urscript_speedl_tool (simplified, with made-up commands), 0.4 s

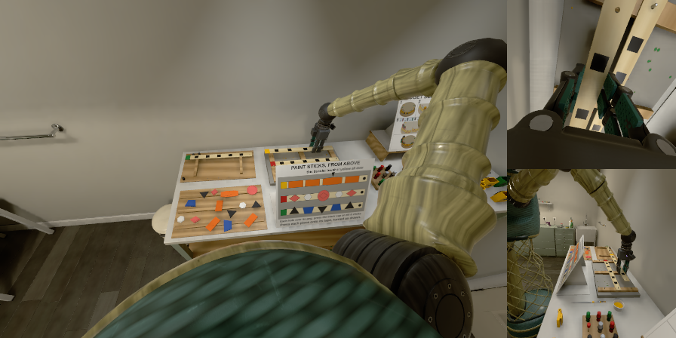R 355 723 773, -1 100 -1, 9 -1 -100, 31. Base. Head -27 50. Camera 818, 0 76 65, 100 0 0

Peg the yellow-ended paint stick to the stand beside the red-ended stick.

speedl(in_tool([0.132, -0.003, 0.006, 0.00, -0.01, 0.00]), a=5)
rq_move(205)
set_base([0.000, 0.000, 0.000])
set_head([0.00, 0.00])
